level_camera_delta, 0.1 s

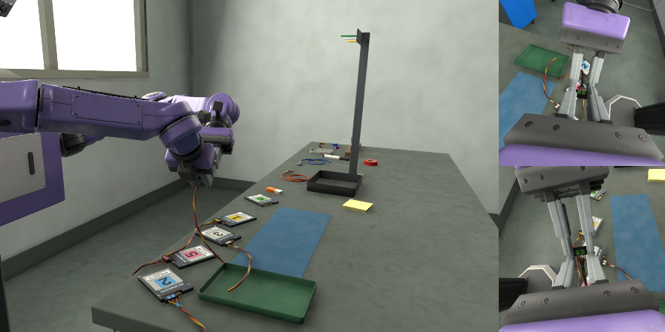R -104 246 848, 14 71 69, 98 -1 -19, 23. L -100 228 872, -15 62 -77, -98 0 19, 23. Camera 409, 1 24 97, 100 -3 0

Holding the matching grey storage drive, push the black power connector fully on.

R500500500500500500477 L500500500500500500540
